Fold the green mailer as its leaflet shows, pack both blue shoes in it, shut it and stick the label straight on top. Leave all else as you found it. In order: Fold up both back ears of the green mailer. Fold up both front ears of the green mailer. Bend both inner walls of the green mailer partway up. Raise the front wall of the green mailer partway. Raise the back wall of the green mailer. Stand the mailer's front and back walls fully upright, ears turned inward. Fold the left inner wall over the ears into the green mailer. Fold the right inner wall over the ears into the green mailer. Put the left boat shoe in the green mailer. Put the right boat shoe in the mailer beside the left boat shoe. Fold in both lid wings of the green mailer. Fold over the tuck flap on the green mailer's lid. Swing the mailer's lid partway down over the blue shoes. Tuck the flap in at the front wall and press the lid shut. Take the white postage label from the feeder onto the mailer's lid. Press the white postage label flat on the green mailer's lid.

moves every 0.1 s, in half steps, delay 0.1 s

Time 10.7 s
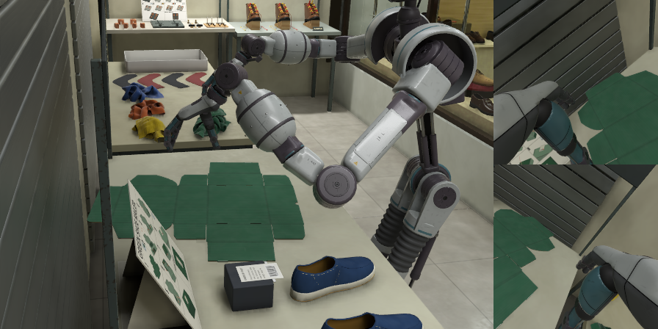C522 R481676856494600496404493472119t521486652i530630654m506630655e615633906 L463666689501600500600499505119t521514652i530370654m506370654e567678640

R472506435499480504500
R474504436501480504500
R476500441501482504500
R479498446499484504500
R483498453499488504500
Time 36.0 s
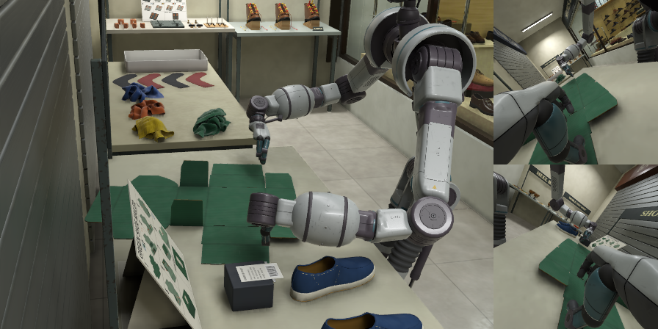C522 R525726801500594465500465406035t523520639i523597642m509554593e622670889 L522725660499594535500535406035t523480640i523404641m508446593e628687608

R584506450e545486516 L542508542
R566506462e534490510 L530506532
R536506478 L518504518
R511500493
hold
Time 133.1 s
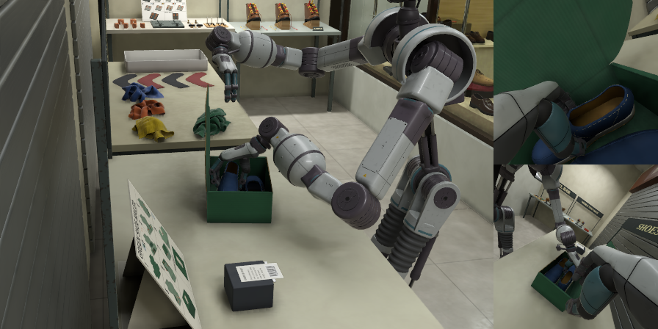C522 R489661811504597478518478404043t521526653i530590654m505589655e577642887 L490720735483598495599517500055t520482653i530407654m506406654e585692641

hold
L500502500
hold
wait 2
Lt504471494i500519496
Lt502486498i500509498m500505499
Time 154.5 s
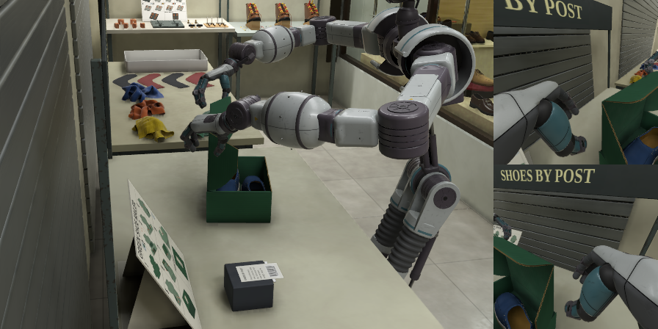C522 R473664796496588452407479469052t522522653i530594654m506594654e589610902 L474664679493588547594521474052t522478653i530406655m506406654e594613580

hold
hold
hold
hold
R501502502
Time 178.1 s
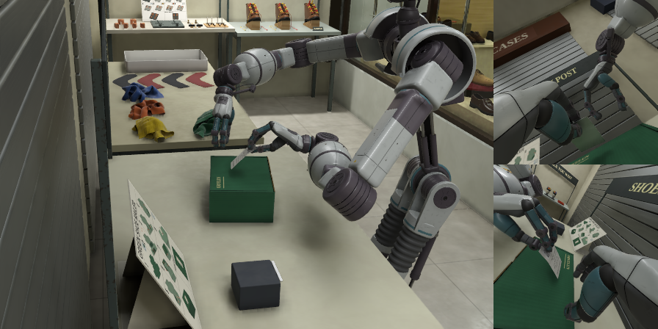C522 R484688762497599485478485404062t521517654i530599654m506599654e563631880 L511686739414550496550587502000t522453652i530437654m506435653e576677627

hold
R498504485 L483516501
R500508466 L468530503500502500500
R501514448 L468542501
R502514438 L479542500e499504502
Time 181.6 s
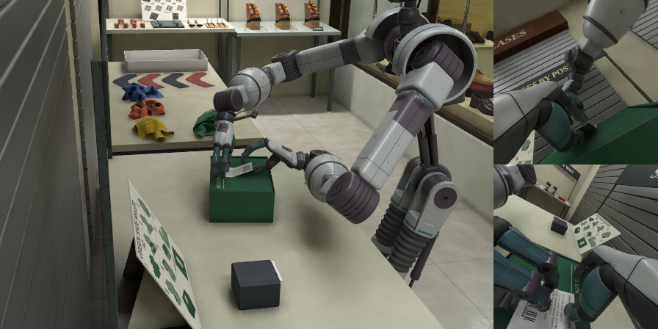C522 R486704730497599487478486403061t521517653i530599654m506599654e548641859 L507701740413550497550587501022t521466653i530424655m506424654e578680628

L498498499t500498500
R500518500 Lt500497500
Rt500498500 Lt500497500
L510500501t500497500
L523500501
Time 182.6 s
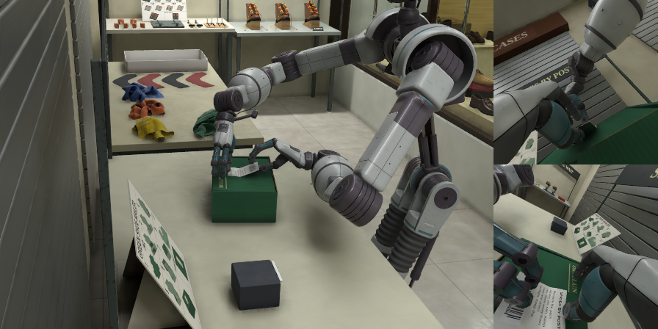C522 R486703729497599487478486404061t524517653i530599654m506599654e548641859 L515701740413550497550587501018t522463654i530424655m506424654e581682628

Rt495498500 L535500500500498500500t500499500e512510502
R491516501t495498500 L533496495
R487514502 L534490492
R501514502t494497500 L542484486
R522514503 L549480477e520496477
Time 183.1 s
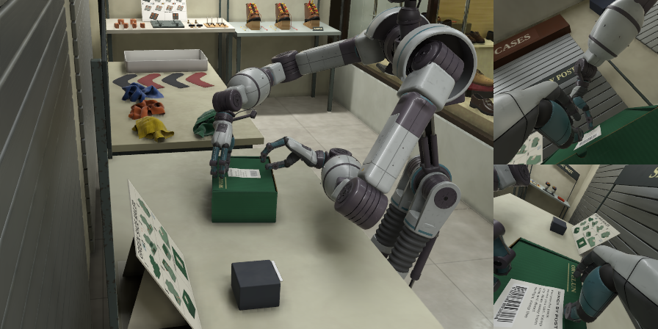C522 R485704729497599486477486404062t523517653i530599654m506599654e547641859 L525699739413550497550587502016t522461653i530424655m506424654e584684627

R537514503 L545476463e521486465
R543514503 L535476454e522478454
R547514504t504495501 L527476446e525472447
R547514504t507495501 L524474442e526468443
R547514504t509495501 L521474439e528464442
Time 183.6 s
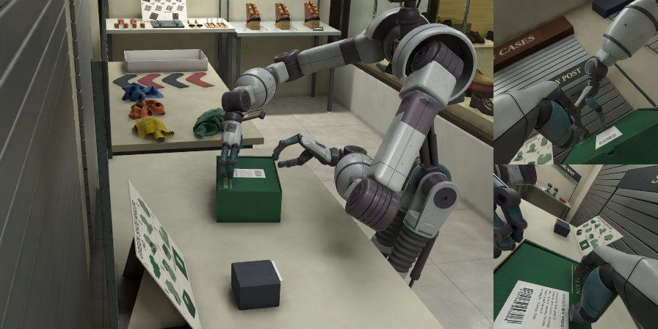C522 R493704730496599486478485404060t513519652i530599654m506599654e550641862 L535692728413550497550587502016t522461653i530424655m506424654e590680617

R548514502t511495501 L520474441e530462442
R548516502t512495501 L517476443e530460444
R548516502t512495501 L516478448e528462450
R547516504t511495501 L508482461
R545516503t510495501 L497484474
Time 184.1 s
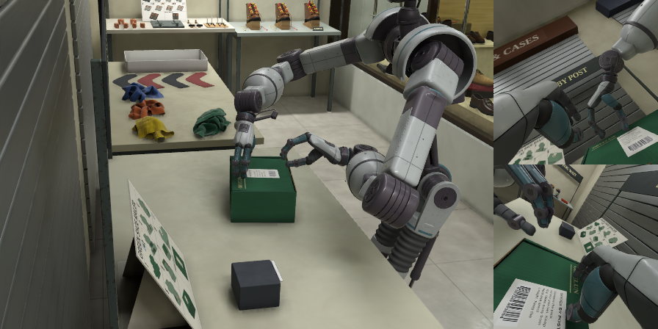C522 R504703730496599486479486403062t519517653i530599654m506599654e554641867 L540686714413550497550587502016t522461653i530424655m506424654e598669602

R530516503t509496501 L493492488
hold
hold
hold
R505486504t506493500i500502500m500502500 Lt500502500i500498500m500498500
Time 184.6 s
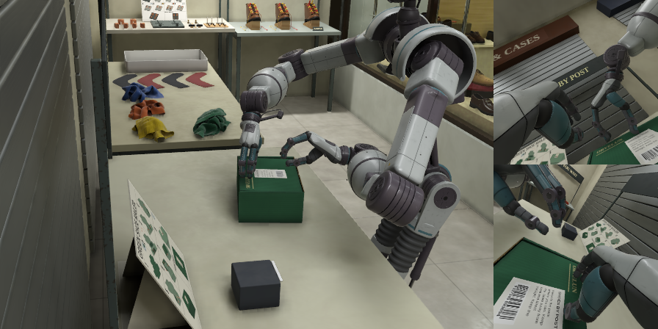C522 R508703731496599486479486403062t523517653i530599654m506599654e556642868 L540684711413550497550587502016t522461653i530424655m506424654e599666599

R507456512t506489500i500506500m500506500e506476521 Lt500505500i500495500m500494500
R500438542t501488500i500509501m500509500 Lt500508500i500492500m500491500
R497444579t495492500i500510501m500510500 Lt500510500i500490500m500489500
R497460599t494497500i500507500m500507500 Lt500511500i500489500m500489500
R495468605t495500500 Lt500512500i500489500m500489500
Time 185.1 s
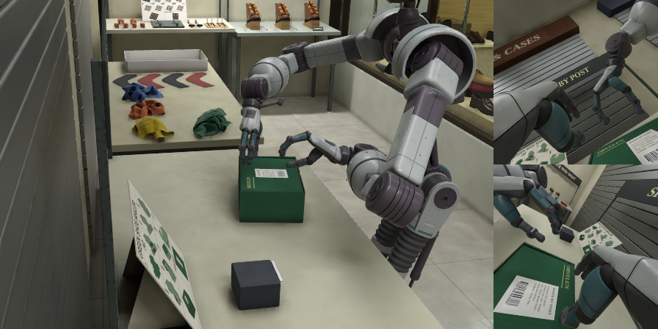C522 R509692741496599485478484404085t525504654i530609655m505609654e560635876 L540684711413550497550587502035t522470653i530414655m505414654e599667599

R493472605 Lt500512500i500489500m500489500
R496474603e564460559 Lt500512500i500489500m500489500
R496472603e563458555 Lt500512500i500489500m500489500
R494472601 Lt500512500i500488500m500489500
R496476589 Lt500510500i500490500m500490500
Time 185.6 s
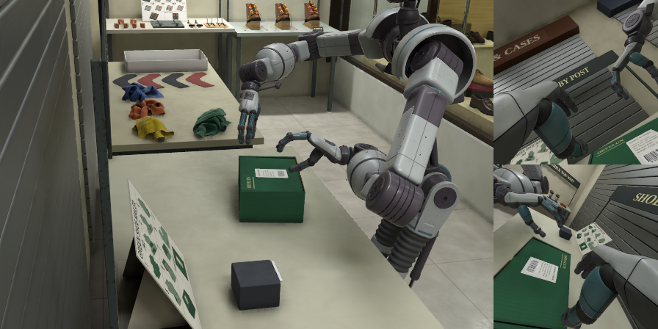C522 R507684769496599484478484404087t522504654i530612654m505611654e577625893 L540684711413550497550587502071t521488653i530397655m505396654e599666599

R496482568
R497492537
R498500512
hold
hold
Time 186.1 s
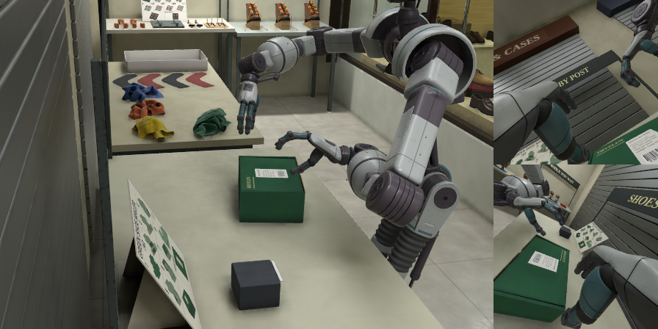C522 R507681781496599484478484404087t522504654i530612654m505611654e586621899 L540684711413550497550587502087t521496653i530389655m505388654e599667599

hold
hold
L502502501
R502502499
hold
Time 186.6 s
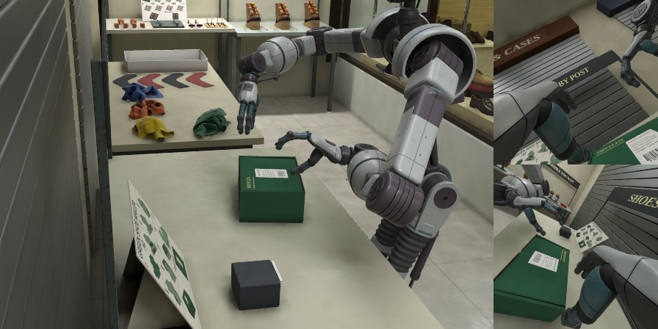C522 R507681781497599485478484404087t522504654i530612654m505611654e586621899 L540684711413550497550587502087t521496653i530389655m505388654e599667599

hold
hold
L480502519499500489500t500497500i500503500m500504500
L458506535500500479500t500493500i500507500m500507500e458508529
L444506548501500471500t500490500i500510500m500510500e442508541
L444508552502502467500t500489500i500511500m500511500e441506543
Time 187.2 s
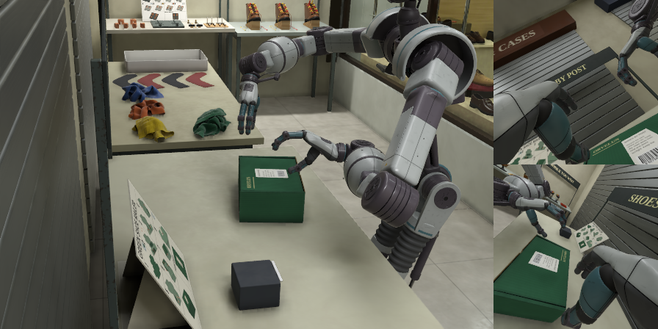C522 R507681780496599485478484404087t522504654i530612654m505611654e586621899 L536685715417555497555583502081t521493653i530392655m505392654e595668602

L456508549501502463500t500490500i500511500m500511500e445506542
L468510543501502463500t500490500i500511500m500511500e450504539
L479508535501502463500t500491500i500511500m500511500e458502535
L487510529500500465500t500491500i500505500m500506500e463500531
L495508524500500465500t500491500i500505500m500505500e469498526
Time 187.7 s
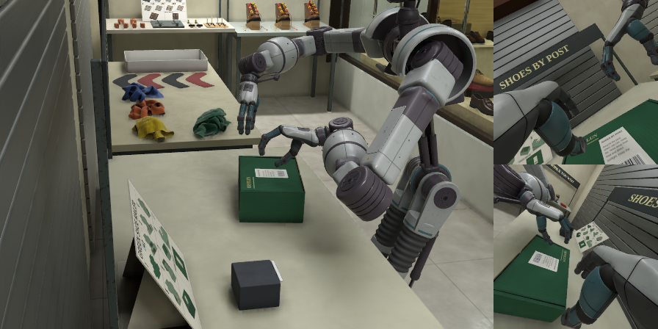C522 R507681780497599485478484404087t522504654i530612654m505611654e586621899 L526689726438579498579562502048t522478653i530409655m505409654e582669613

L501510519501500463500t500499500m500501500e473498521
L508512515501502463500t501489498i499511498m500506499e478500518
R500500500 L508510515500502465500t500499500i500502500m500502500e478500518
L497510522500500465500t500494499i500504500m500502500e473500527
L482512530501500463500t499502501i500496501e466500538
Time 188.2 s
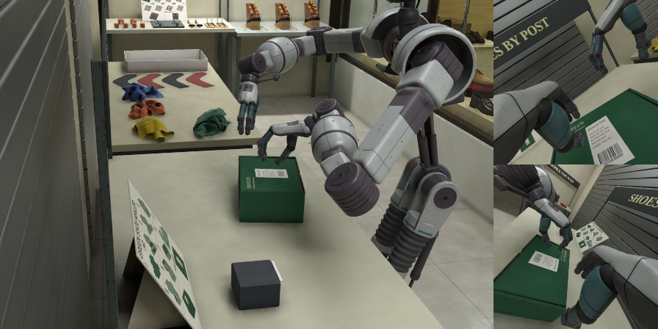C522 R507681780497599485478484404087t522504654i530612654m505611654e586621899 L528692731467594499594533502029t522467653i530419654m505416654e575669619

L475518534501500463500e465502540
L476526532500500465500e471506539
L482536524501500475500t500501500e488510526
L490548514502500488500e503512509
L499550504
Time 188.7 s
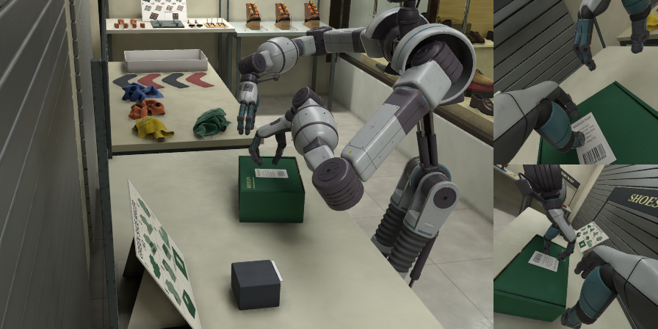C522 R507681781497599485478484404087t522504654i530612654m505611654e586621899 L524698739497600499600503502033t521469654i530415655m505415654e568670628

L500536500
L501526498500500500500
L500522500
L500522500
hold
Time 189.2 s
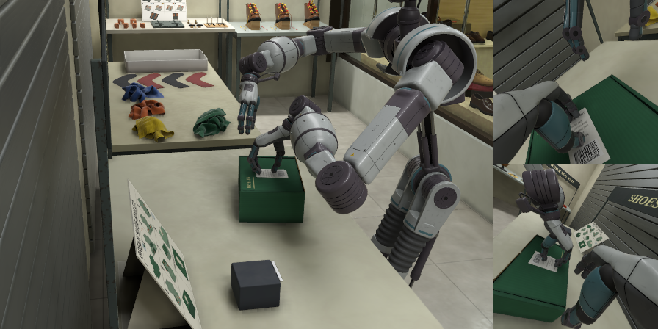C522 R507681780496599485478484404087t522504654i530612654m505611654e586621899 L524706740498600500600502502033t521469653i529415654m505415654e570672628

L500522500i501500500
hold
L502518501
L502504501i501500501m500499500
L508488500
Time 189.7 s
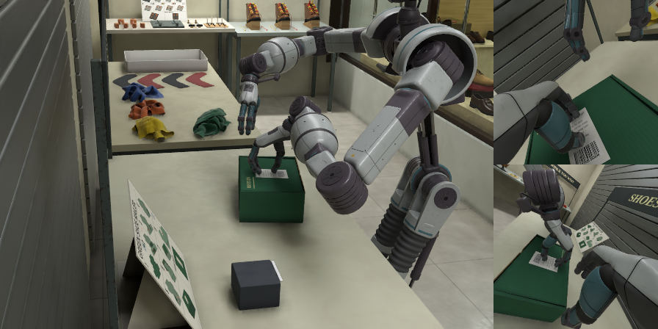C522 R507681780497599485478484404087t522504654i530612654m505611654e586621899 L524706740498600500600502502033t521469653i530415654m505416654e570673628

L525484501
L539488501e504500499
L537506501e509504497
L523516499e510506495
L511524499
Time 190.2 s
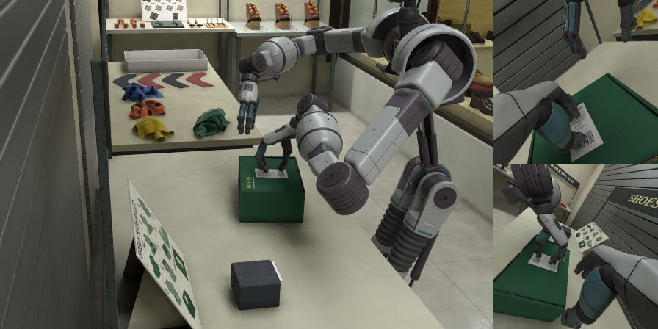C522 R507681781496599485478484404087t522504654i530612654m505611654e586621899 L531705740498600500600502502034t521469653i530415655m505415654e571673628

L502524501
Li499499500
L500520500
L500520500
hold
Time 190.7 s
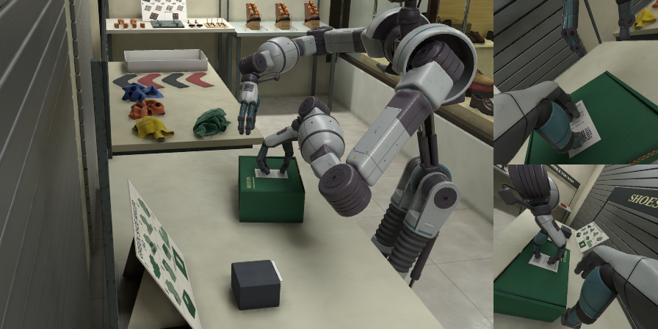C522 R507681780497599485478484404087t522504654i530612654m505611654e586621899 L531706740498600500600502502034t521469653i530415654m505415654e572674628

L500514500499502498500t501502500i500497500m500498500
L501486498500508500500t501506500i500492500m500495500
L500454492499514502500t501511500i500488500m500492500e487472479
L495432463500518506500t501512500i500488500m500489500e498446443
L491434428500522508500t500511500i500490500m500489500e527428404
L487448404502524509500t500511500i500491500m500489500e556420377
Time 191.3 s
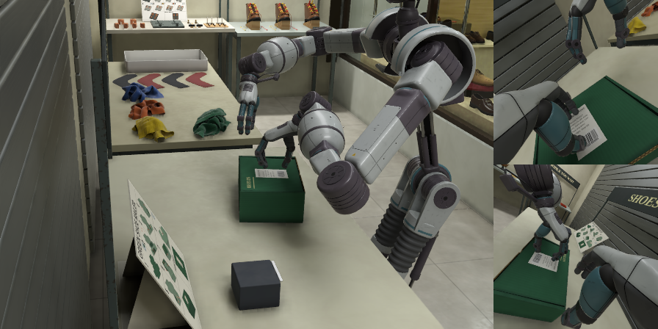C522 R507681781497599485478484404087t522504654i530612654m505611654e586621899 L531698737495600500600505493052t522478653i530404654m505407654e571669622

L483458397502522507500t500511500i500491500m500489500e572414373
L477464397503522505500t500511500i500490500m500489500e583410379
L470462399502522507500e590404389
L475464396502522507500e600400397
L485466397504520507500e608400407
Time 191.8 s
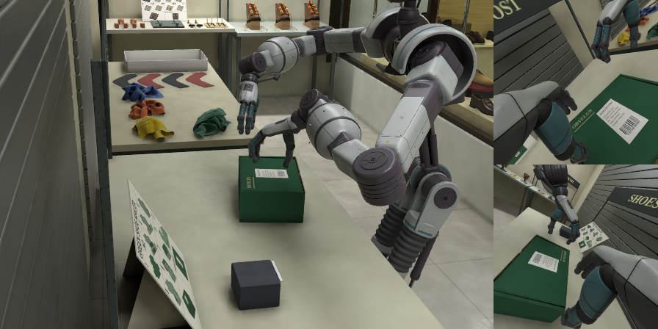C522 R507681780497599485478484404087t522504654i530612654m505611654e586621899 L525687712489599503596512473084t522494653i530390654m505390654e589647592

L498470410504518507500
L505476428503514505500
L502486459501508502500
L498496485
hold
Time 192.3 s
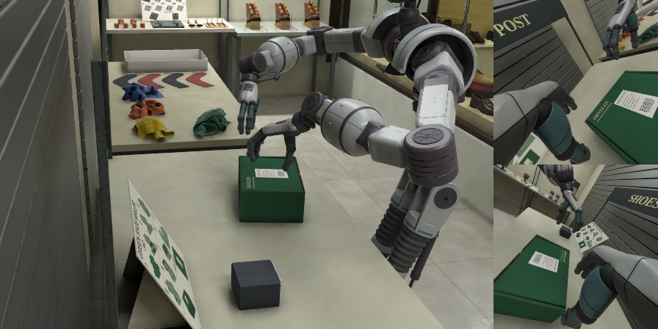C522 R507681780496599485478484404087t522504654i530612654m505611654e586621899 L524679692484598507590518460086t521495653i530389654m505389654e611627576

hold
hold
hold
L502502499
hold
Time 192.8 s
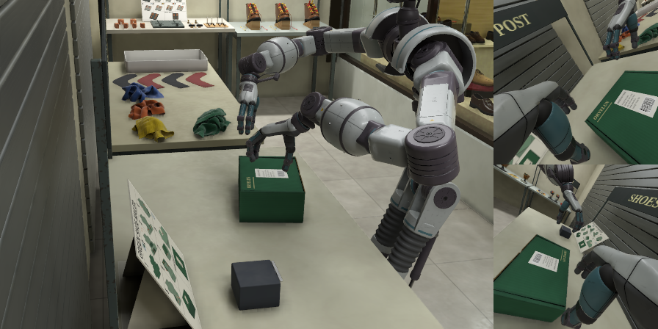C522 R507681780497599485478484404087t522504654i530612654m505611654e586621899 L524679691484598507590517460086t521495653i530389654m505389654e611627576

hold
hold
hold
L501500498
hold
hold
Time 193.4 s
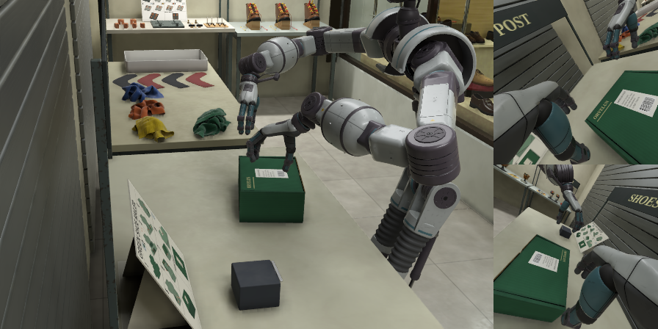C522 R507681780497599485478484404087t522504654i530612654m505611654e586621899 L524679691484598507590517460086t521495653i530389654m505389654e612626576

hold
hold
hold
hold
hold
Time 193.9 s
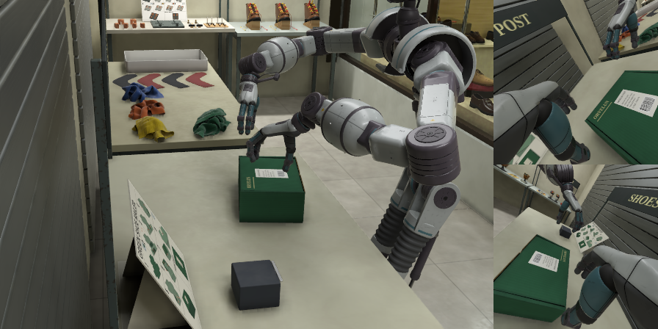C522 R507681781497599485478484404087t522504654i530612654m505611654e586621899 L524679691484598507590517460086t521495653i530389654m505389654e612626575

hold
hold
hold
hold
hold
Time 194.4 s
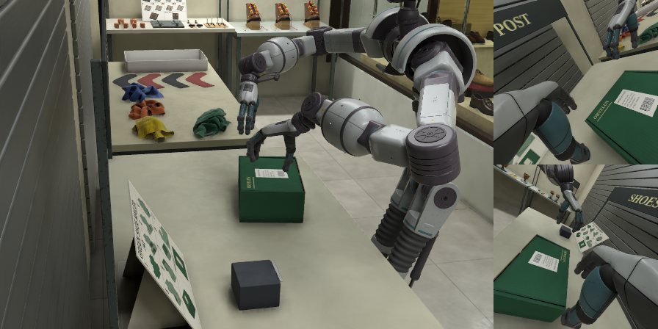C522 R507681780497599485478484404087t522504654i530612654m505611654e586621899 L524679691484598507590517460086t521495653i530389654m505389654e612626575

done
